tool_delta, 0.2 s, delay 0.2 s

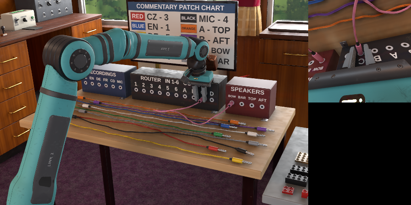R 160 588 1527, 11 98 19, -88 0 48, 24. Camera 648, -2 36 93, 100 5 0

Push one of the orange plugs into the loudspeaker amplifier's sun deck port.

R511499485501500505500
